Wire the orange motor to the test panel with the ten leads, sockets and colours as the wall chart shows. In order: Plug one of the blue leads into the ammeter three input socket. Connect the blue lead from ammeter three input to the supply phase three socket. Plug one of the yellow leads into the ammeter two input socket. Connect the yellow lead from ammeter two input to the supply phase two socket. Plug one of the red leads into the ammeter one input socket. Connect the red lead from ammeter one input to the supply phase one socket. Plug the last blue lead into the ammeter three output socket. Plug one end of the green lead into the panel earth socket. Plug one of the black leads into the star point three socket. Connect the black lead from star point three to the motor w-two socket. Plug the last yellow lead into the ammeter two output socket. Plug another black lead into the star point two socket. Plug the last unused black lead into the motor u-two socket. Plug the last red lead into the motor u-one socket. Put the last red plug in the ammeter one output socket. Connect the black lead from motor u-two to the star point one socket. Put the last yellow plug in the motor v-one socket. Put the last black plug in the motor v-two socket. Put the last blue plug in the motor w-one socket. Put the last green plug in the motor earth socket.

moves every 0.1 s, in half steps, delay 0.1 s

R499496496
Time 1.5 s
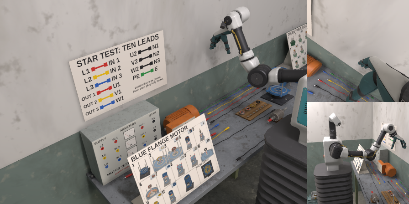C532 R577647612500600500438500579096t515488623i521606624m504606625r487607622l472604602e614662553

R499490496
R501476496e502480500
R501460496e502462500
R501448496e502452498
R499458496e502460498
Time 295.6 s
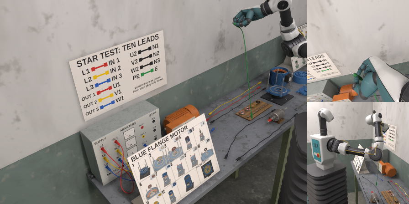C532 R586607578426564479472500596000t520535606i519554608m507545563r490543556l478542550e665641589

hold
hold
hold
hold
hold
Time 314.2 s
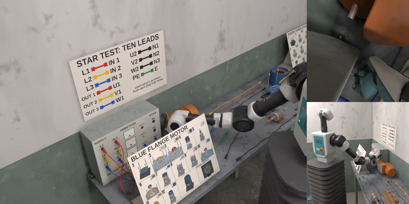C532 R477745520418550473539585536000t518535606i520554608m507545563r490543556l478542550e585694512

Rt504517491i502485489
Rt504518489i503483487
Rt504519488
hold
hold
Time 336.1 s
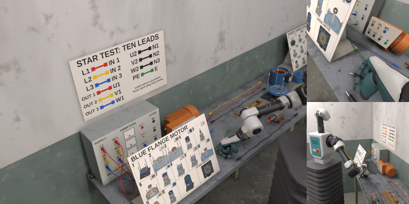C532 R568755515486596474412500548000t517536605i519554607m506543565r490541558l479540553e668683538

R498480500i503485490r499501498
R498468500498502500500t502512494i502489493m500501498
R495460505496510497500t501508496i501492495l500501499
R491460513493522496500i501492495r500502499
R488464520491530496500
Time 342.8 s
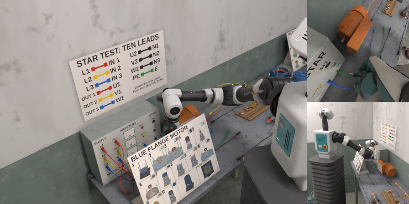C532 R493718516445582486566553554000t518535606i519555608m506545562r490544555l478542550e576674531

R478528526502506502500m500500501r500500501l500500501
R484528517502506502500t501509496i502491494
R489528512502506502500t501508496
R494524507502504502500
R497522504502504502500
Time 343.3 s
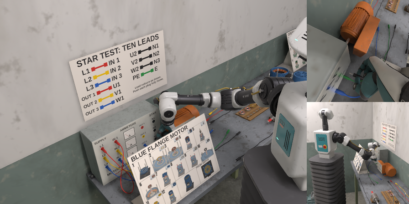C532 R487725523443581490568554550000t518535606i519555608m506545563r490544556l478542551e574678528

R498518502
R498514502
R500510500
R500504498500502500500
R500500498
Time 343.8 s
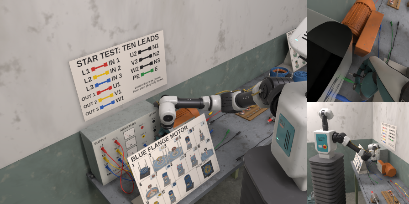C532 R486730524442581491568554549000t518535606i519554608m506545563r490544556l478542551e574680526

hold
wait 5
R503496496
hold
hold
hold
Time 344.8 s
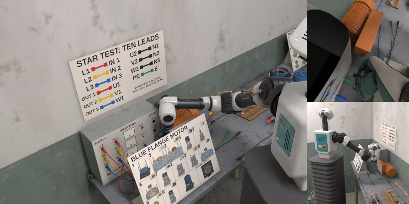C532 R487731524442581492569554549000t518535606i519554608m506545563r490544556l478542551e574680526

R500498500
R497500504
R495500505
R495498505
R495496505
R495496505
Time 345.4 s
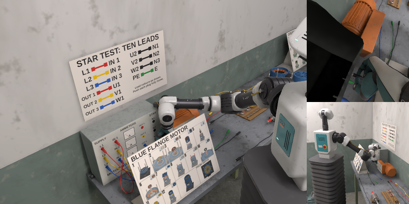C532 R486731526442581492569554549000t518535606i519554608m506545563r490544556l478542551e573680526

R495496503
R495498503500502500500
R497498504
R497498504498502500500t502509495
Rt502511494i502489493
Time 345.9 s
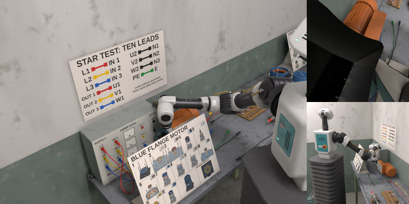C532 R484731527442581492569554548000t517535606i519554608m506545563r490544556l478542551e572681525

R498496502t503514493i503487491
Rt503516492i503486490
Rt503517490i503484488
Rt504519489i504482487
hold
hold
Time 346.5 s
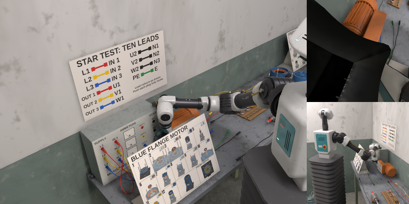C532 R484731527442581491569555547000t517535606i519554608m506545563r490544556l478542551e572680525

R497496505
R492496511
R489494514502500500500
R489494514502498502500
R488494518504496503500
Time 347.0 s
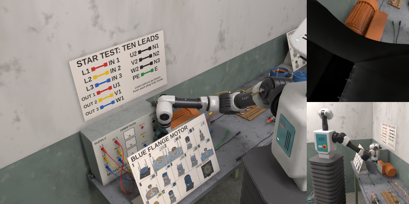C532 R483731528442581491569555547000t517536606i519554608m506545563r490544556l478542551e571680525

R486494520504496503500
R486494520504496503500
R486496518504496503500
hold
R492494511
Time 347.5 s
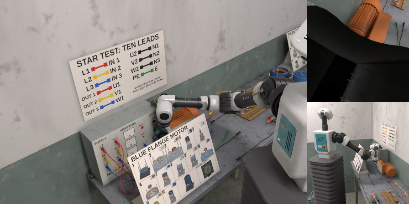C532 R482731529441580490566555550000t515536605i519555609m506545563r490544556l478542551e571680525

hold
hold
R500496502
R506496493
R506496491
R504496493t503519488
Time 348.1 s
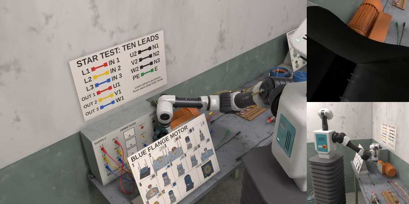C532 R482731529440580491566555551000t517536606i519554608m506545563r490544556l478542551e572680526

Rt502515491i503485489r500500499
Rt501511494i502489492m500500499l500500499
Rt501509495i502491493
Rt501511494i502489492l501500500
Rt501513492i501487490
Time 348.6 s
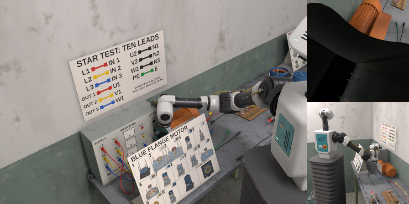C532 R483731529441580491566555551000t517536606i520555609m506545562r490543555l477542550e572680526

R500496498t500507497i500492495
R500496498t501500500i501500500l499500500
R504492499t500498500i500502500
R511488496t500495501i500504500
R520482490t500492500i500511500m500499503r500499502l501499502
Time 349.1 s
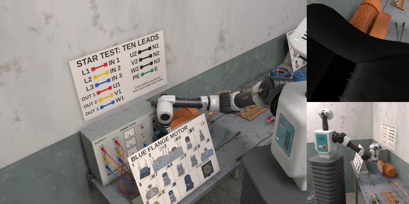C532 R483731529441580491566555551001t518535606i520556609m506545562r490543555l477542550e572680526

R529476486t500494501i499509499m500498507r500498506l501499503
R529460479t500498500i498506499m500499509r500498504l501499504
R523444468i498501499m500499507r500498506l501498505
R516442462m500500505r500499505l501499503
R512458464m500500503l500500502
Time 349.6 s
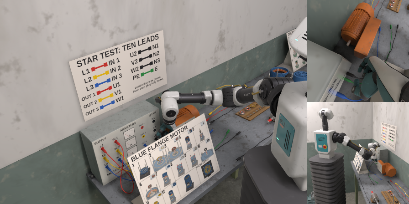C532 R489723524441580491566555551011t517529606i518566608m506543570r490541561l478541555e576674531

R508474473m500500502l500500502
R504484482r500500502
R502488490m500500501
R501492494l500500501
hold
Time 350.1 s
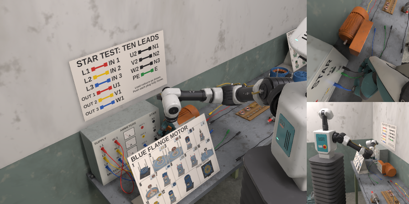C532 R490716519441580491566555551010t517529606i518566608m506543574r490540566l478540558e575673531

Rl501500501
Rl501499501
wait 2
R506502499498504498500
R516506499497510493500
R531512500496518489500
R543518501493524486500
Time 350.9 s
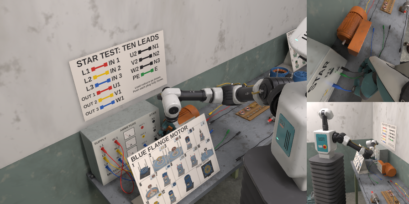C532 R492717519442581492569554548010t517529606i518566608m506543574r490540566l479539560e576673531

R550522504491528484500
R552522507491530482500
R555522509493530482500
R554520513497530483500
R555520519504530482500
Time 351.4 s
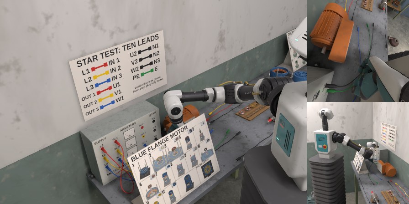C532 R505723521453588499585546526010t517529606i518566608m506543574r490540566l479539560e579671533

R553520521507528485500
R541514517506520489500
R528508512506512493500
R513502505503506496500
R504498499
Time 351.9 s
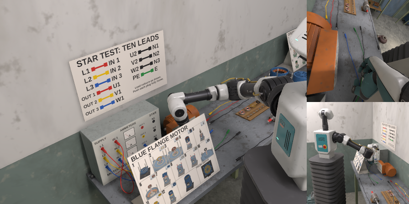C532 R517728526464593511593535509010t517529606i518566608m506543574r490540566l479539560e583668536

hold
hold
hold
B497499497
B489495487
B480490476
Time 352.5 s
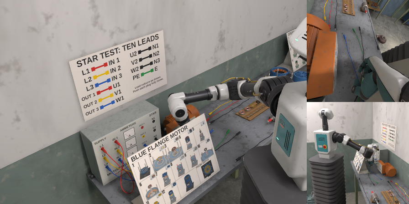C532 R518728526465593512593535508010t517529606i518566608m506543574r490540566l479539560e584668536

B474488468
B474488469
B480491477
B490496489
hold
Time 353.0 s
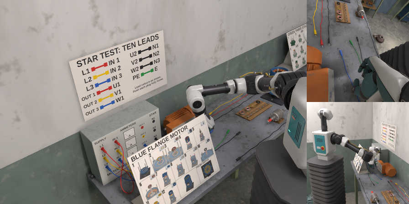C532 R542728542465592515594535499010t517529606i518566608m506543574r490540566l479539560e607668544

hold
hold
hold
hold
hold
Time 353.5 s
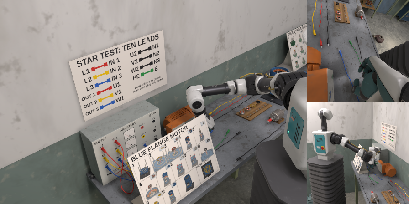C532 R541728540466593516594535498010t517529606i518566608m506543574r490540566l479539560e608668544

hold
hold
hold
hold
R508500502500504498500
